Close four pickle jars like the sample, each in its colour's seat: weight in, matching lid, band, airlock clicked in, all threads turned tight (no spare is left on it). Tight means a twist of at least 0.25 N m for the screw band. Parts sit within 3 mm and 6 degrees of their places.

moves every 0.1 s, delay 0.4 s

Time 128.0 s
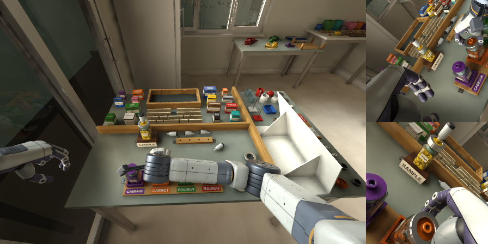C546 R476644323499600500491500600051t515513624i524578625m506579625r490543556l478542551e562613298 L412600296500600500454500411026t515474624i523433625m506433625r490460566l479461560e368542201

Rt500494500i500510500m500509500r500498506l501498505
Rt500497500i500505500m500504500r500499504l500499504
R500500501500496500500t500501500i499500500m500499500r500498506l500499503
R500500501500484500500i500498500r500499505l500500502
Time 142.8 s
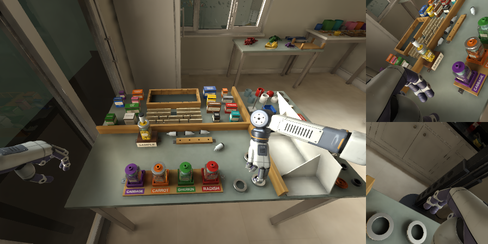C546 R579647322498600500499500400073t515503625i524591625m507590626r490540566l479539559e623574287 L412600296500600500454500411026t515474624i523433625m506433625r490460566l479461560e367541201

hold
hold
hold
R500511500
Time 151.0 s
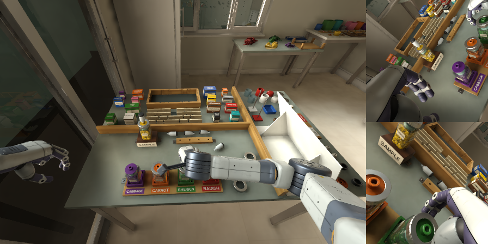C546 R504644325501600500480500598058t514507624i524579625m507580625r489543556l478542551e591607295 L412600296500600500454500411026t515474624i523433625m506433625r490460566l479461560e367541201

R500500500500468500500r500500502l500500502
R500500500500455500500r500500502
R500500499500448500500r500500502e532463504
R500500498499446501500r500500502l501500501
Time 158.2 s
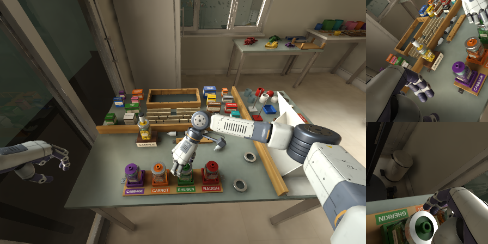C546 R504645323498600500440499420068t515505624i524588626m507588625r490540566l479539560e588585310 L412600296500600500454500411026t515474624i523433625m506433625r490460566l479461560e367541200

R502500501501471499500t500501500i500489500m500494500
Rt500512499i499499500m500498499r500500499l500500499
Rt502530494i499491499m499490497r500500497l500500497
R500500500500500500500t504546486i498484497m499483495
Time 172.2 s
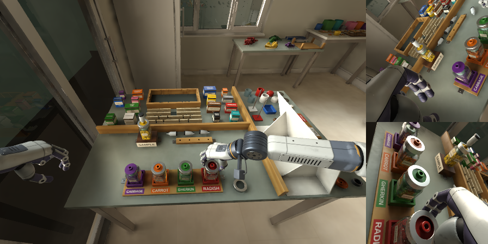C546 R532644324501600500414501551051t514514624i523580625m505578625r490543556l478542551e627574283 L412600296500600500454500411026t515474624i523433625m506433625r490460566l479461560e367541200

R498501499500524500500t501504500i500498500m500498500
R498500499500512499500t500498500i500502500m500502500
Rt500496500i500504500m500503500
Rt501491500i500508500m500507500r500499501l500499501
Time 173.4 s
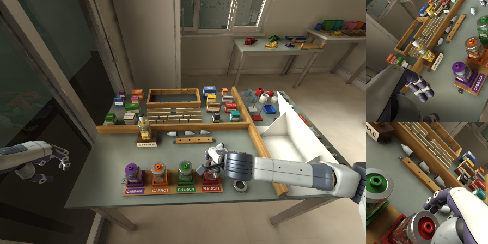C546 R532644324501600500481500598071t515504624i523589626m506590625r490541561l479539555e619591283 L412600296500600500454500411026t515474624i523433625m506433625r490460566l479461560e367541201

R500499501500456501500r500500502e507469507
R500499502500460501500
R500499502500461501500
R500500501500462501500
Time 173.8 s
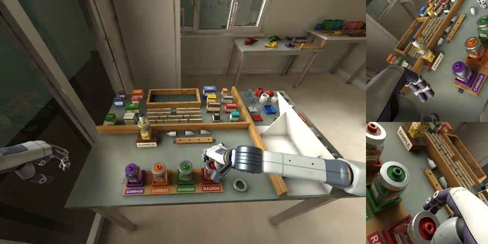C546 R532645324502600500439502579068t515505624i523588626m506588625r490541564l479539558e625583280 L412600296500600500454500411026t515474624i523433625m506433625r490460566l479461560e367541201

R500500501500461500500
R500500500499458500500
R499499500499453501500
R499500499499449501500
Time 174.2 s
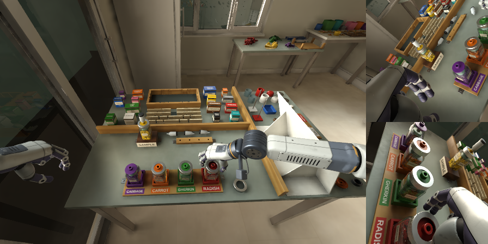C546 R533644324501600501403501526068t515505624i523588626m506588625r490541566l478539559e626572285 L412600296500600500454500411026t515474624i523433625m506433625r490460566l479461560e368541200

R499500500500447500500e469505530
R499500500500445500500
R500500500500444500500e460499533
R500501500500444500500
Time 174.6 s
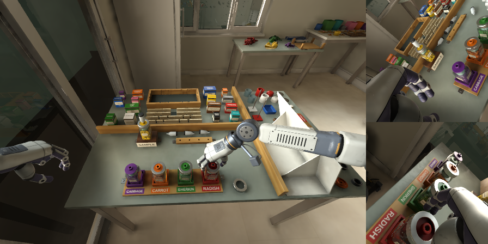C546 R533644324501600501403501475068t515505624i523588626m506588625r490541566l478539559e621573291 L412600296500600500454500411026t515474624i523433625m506433625r490460566l479461560e367541201

R500500501501444499500e459494528
R500501501501444499500e461489525
R500500501500444499500m500499500
R500500500500449499500t500511500i500489500m500488500
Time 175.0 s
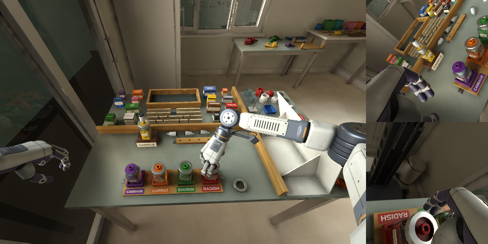C546 R532644324499600501446500416068t515505624i523588626m506588625r490541566l478539559e607575303 L412600296500600500454500411026t515474624i523433625m506433625r490460566l479461560e367541201

R500500500500458499500e477492511
R501501500500473499500t500511500i500490500m500494500
Rt500499500i500500499
R500501500500497500500t501518498i500491499m500492498r500500499l501500499
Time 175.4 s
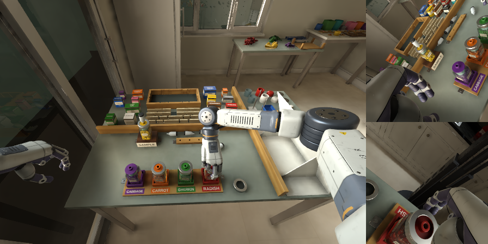C546 R532644324498600500520500402068t515505624i523588626m506588625r490541566l478539559e592572313 L412600296500600500454500411026t515474624i523433625m506433625r490460566l479461560e367541200

Rt502534492i499482497m500483495r500500497l501500497
R500500500501508500500t504545486i498477496m500478493
R500500500501521500500t504543486r500500497
R501500500500536500500t505545484i497474494m499476492r500500497l500500498
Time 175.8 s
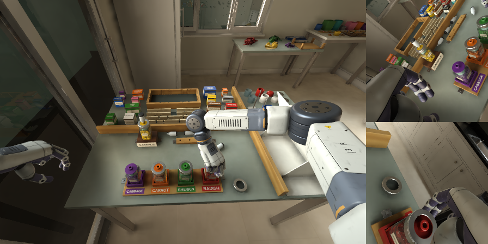C546 R532644324499600499559500419054t515512625i523581626m506580626r490541566l478539559e585570316 L412600296500600500454500411026t515474624i523433625m506433625r490460566l479461560e367541201

R501500500500547500500t505544485l500501498
R501501500500553500500t504540487i497476495m500479493r499500497l501501498e533505483
R501501499500555501500t504535491i498481497m501483495l500501498
R501501499500554501500t504528494i499485498m501487497r500501497l500501498
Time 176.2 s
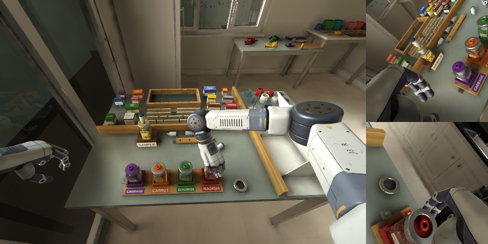C546 R532644324499600500549501413050t514515624i524580625m506578625r490541563l479539556e587571315 L412600296500600500454500411026t515474624i523433625m506433625r490460566l479461560e368541200

R501501498500555501500t504523496i499488499m500489498l500500498e541502472
R501501498500555500500t504519497i498490499m500491498r500501498l500501498
R501501498500555500500t503517498i498491499m500492498e538495469
R500501498500554501500t504520497i498489498m500490497r499501499
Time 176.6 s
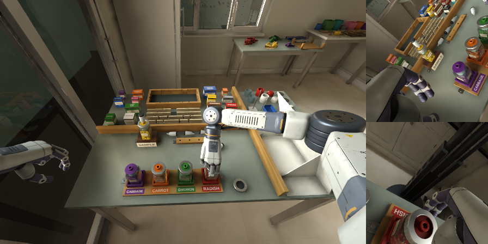C546 R532645324500600501482501402050t514514624i524579625m506577625r490541559l479540554e599573309 L412600296500600500454500411026t515474624i523433625m506433625r490460566l479461560e367541200

R500502499500553501500t504530493i498484497m500486496
R500502498500550501500t506544486i498478495m500480493e524492475
R500501498500545500500t506547484i498477495m500479493r500501500
R499501497500540501500i498476495e513501482
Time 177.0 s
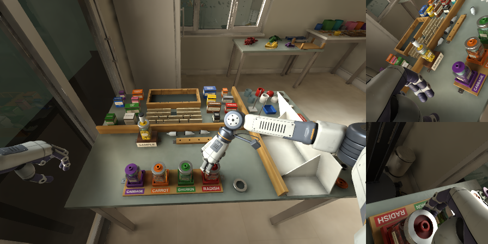C546 R533645324501600501419501441051t514513624i524580625m506577625r490542557l478541551e614573298 L412600296500600500454500411026t515474624i523433625m506433625r490460566l479461560e367541200

R498502498500539501500t506544486i498477495m500480494r500501499e510520478
R498502498500540500500t505540489i498479496m500482495e507533476
R499502498500541500500t505532492i498483497m500486496e501540477
R499502498501544500500t504524496i498488498m500490498
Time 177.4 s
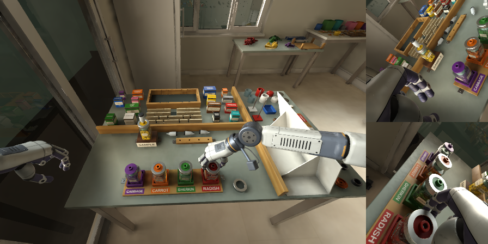C546 R533645325501600501400501506050t514513624i524579625m506576625r490542556l478542551e624570288 L412600296500600500454500411026t515474624i523433625m506433625r490460566l479461560e367541201

R499502499501547500500t504517498i498491499m501493499
R498502499501547500500t504514498i498492499m501494499
R498502499500542500500t504513499i499493500
R498501499500531500500t501506500i500497500m500497500
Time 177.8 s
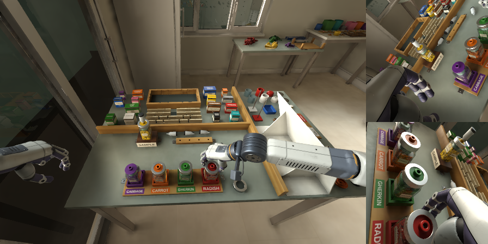C546 R532645324501600500418501558050t514513624i524579625m506577625r490543556l478542551e627580280 L412600296500600500454500411026t515474624i523433625m506433625r490460566l479461560e367541201

R499501499500518500500t499500500i501500500m499500500
R499501498500508499500t499498500i500503500m499502500
Rt500496500i500505500m500504500
Rt502490500i499511500m501511500r500498504l500499503
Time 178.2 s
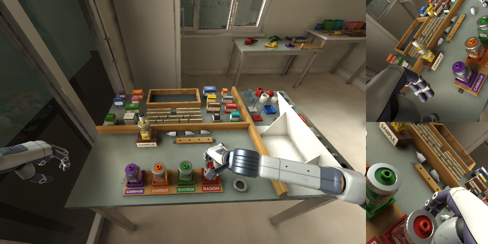C546 R533645324501600500467500595052t515512624i524580625m506578625r490543556l478542551e621593278 L412600296500600500454500411026t515474624i523433625m506433625r490460566l479461560e367541201

R500500500t502493500i499507500m501511500r500499503
Rt501497500i500502500m501509500r500498507l501498506
R500500500500496500500t500502500i500498500m500501500
R500500500500484500500t500502500m500497500r500500504l500500503
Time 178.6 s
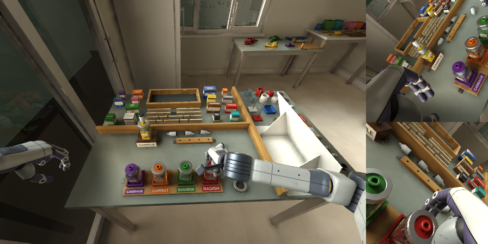C546 R532645324501600500484500599057t513510624i524583626m505580625r490543556l478542551e617597279 L412600296500600500454500411026t515474624i523433625m506433625r490460566l479461560e367541200

R501500500500471500500r500500502l500500502
R501500500500458500500t500501500r500500502l500500502
R501500500499452500500
R500499501500452501500e513464506
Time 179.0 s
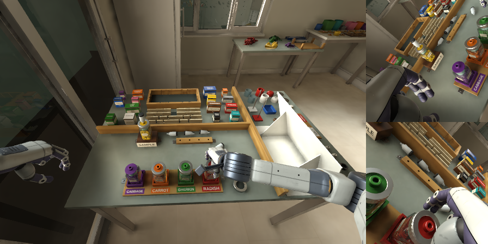C546 R532645324501600500482500598071t515504624i524589626m506592625r490541562l479539557e618597279 L412600296500600500454500411026t515474624i523433625m506433625r490460566l479461560e367541201

R500499501500456501500r500500501
R500499501500458501500
R500500501500459501500
R500500501500460501500
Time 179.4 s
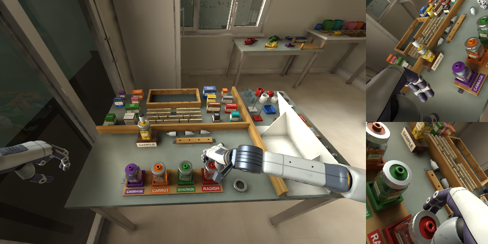C546 R532645324502600500436502577068t515505624i524588626m506588625r490541565l478539559e625587277 L412600296500600500454500411026t515474624i523433625m506433625r490460566l479461560e367541201

R500500501500457500500
R500499500499452500500
R499499500499447500500
R499499500500445501500e468506532
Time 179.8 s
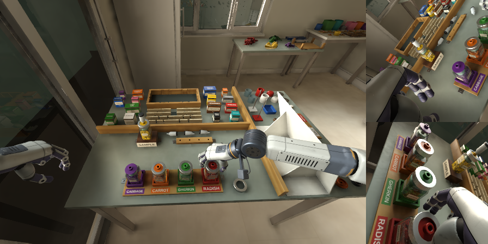C546 R533645324501600501404501527068t515506624i524588626m506588625r490541566l478539559e626577282 L412600296500600500454500411026t515474624i523433625m506433625r490460566l479461560e368541200

R499500500500443500500
R500500500500443500500e460501534
R500500500500443499500
R500500500500443499500e458492531
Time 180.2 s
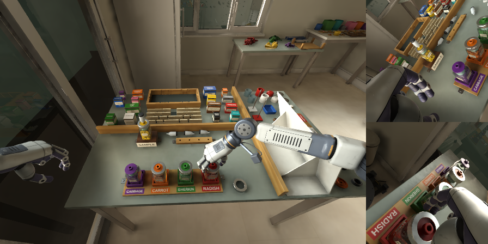C546 R533645324501600501407501463068t515506624i524588626m506588625r490541566l478539559e619578291 L412600296500600500454500411026t515474624i523433625m506433625r490460566l479461560e367541201

R500501500500445499500t500508500i500493500m500492500
R500500501500453499500t500512500i500489500m500488500e468491520
R500501500500465499500t500511500i500489500m500489500
R501500500500481499500t500505500i499500500m500500499
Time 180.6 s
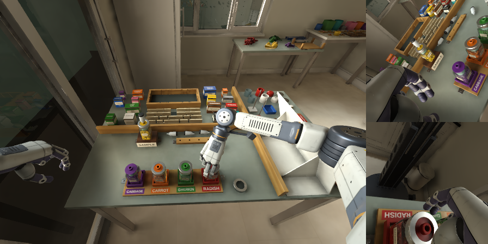C546 R532645324499600501460500408068t515506624i524588626m506588625r490541566l478539559e604579304 L412600296500600500454500411026t515474624i523433625m506433625r490460566l479461560e367541201

Rt501523497i499493499m500494498r500500498l501500498
Rt502539490i498485498m500486496r500500497
R500501500500504500500t503542487i498480496m500481494l501500497
R500501499500517500500t504544485i498474495m500476493r500500497
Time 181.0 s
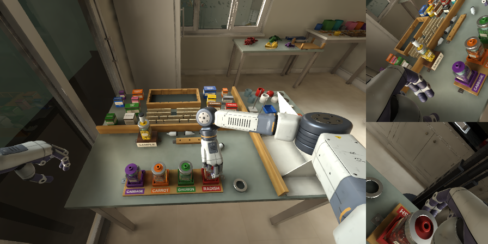C546 R533645324499600500528500404054t516511625i524580626m506579626r490541566l478539559e591576312 L412600296500600500454500411026t515474624i523433625m506433625r490460566l479461560e368541200

R500500499500532500500r500500497l501500498
R500501499500546500500m499476493l500500498e529503484
R500501499500554500500t504542486i497477495m499479494r500500497l500500498
R501501499500558500500t503537489i497481496m499482495l500500498
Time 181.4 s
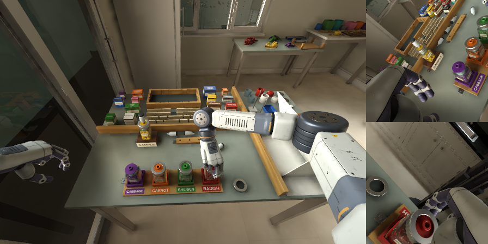C546 R532645324499600500528500404051t515515624i524582626m506580625r490541563l479540557e591576312 L412600296500600500454500411026t515474624i523433625m506433625r490460566l479461560e367541200

R500501499500558500500t503531493i498485498m500486497r500501497l500501498e541502469
R500501499501558501500t503527494i498488498m500488497r500501497l500501498
R499501499501557501500t503524496i498489499m500490498e538494466
R500501498500555501500t503523496i498490499r500501498l500501499
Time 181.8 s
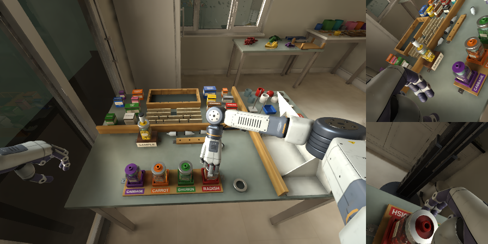C546 R532645324500600501472500404050t515514625i525580626m506579625r490540560l479540554e601577306 L412600296500600500454500411026t515474624i523433625m506433625r490460566l479461560e367541200

R500501498500551500500t504528494i499487498m500488497l500501499
R500501499500548500500t505535491i499484497m500485496r499502499
R499501498500544500500t506543487i498479496m500480495e515502479
R498501498500542500500t506546485i497477495m500479494e510516478
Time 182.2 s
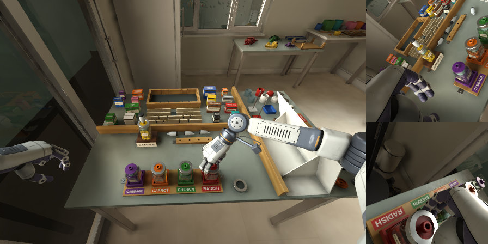C546 R533645325501600501411501454051t514513624i524580625m506579625r490541557l478541552e617577294 L412600296500600500454500411026t515474624i523433625m506433625r490460566l479461560e367541200

R498501497501542500500e505531475
R499501498501544500500t506544486i498479496m500480494e499541474
R499501499501548500500t506539489i498481497m500482496
R499501500501553500500t506534491i498483497m500484496
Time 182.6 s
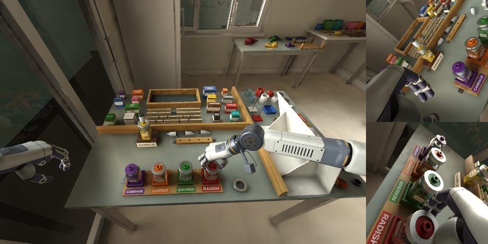C546 R533645324501600500402501519051t514514624i524580625m506579625r490543556l478542551e625575284 L412600296500600500454500411026t515474624i523433625m506433625r490460566l479461560e367541200

R499501500501551500500t506530493i498486498m500486497
R499501499500539500500t506527494i498487498m500488497
R499500499500525499500t506525495
R499500499500511499500i498487498
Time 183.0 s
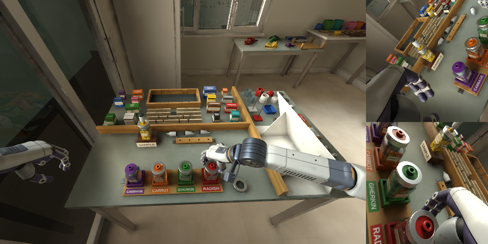C546 R532645324501600500430501571050t513514624i524580625m506579625r489543556l478542551e625589275 L412600296500600500454500411026t515474624i523433625m506433625r490460566l479461560e367541201

Rt508527495i498486498m500486497
Rt510530494i498485498m500485497
Rt510533492i497483497m500483496
R499500499500502500500t511535491i497482497
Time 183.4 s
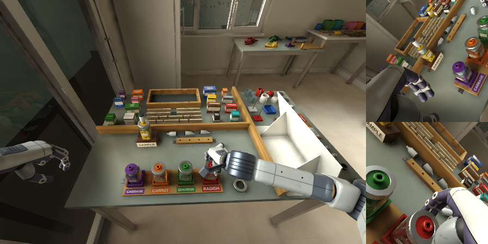C546 R533645324500600500478500598051t512514624i524580625m506580625r489543556l478542551e618600275 L412600296500600500454500411026t515474624i523433625m506433625r490460566l479461560e367541200

R499501500500509500500m499482496
R499501499499516500500
R499500499499514500500t512535491
hold
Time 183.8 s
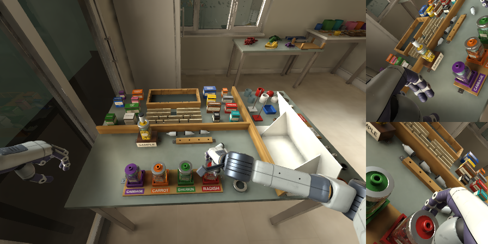C546 R532645324501600500480500598051t512514624i524580625m506580625r489543556l478542551e617601275 L412600296500600500454500411026t515474624i523433625m506433625r490460566l479461560e367541200

Rt515533492i497483497
hold
Rt516531492i497484497m499484496
R500501500500506499500t516531493
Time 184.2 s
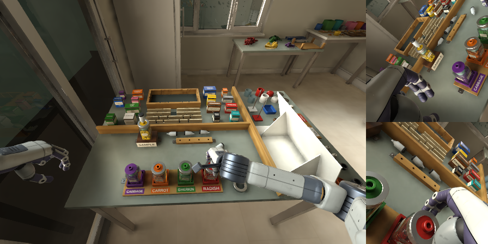C546 R532645324501600500494500600050t510515624i524580625m506580625r489543556l478542551e614605276 L412600296500600500454500411026t515474624i523433625m506433625r490460566l479461560e367541200

R500501500500513499500t516530493i497485498
R499500500500519500500t516531492
R499500500499521500500
R499500500499518500500
Rt517533492i497484498m499483496
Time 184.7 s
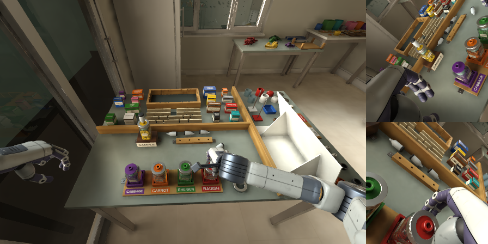C546 R532645324501600500498500600051t512514624i524580625m506580625r489543556l478542551e613605276 L412600296500600500454500411026t515474624i523433625m506433625r490460566l479461560e367541200

R498500500500499500500t517532492i496483497
R499500500500486500500
R499500500500482500500t504516497i498491499m501492498e518484498
R499499499500486500500t496500500i501500500m501500500
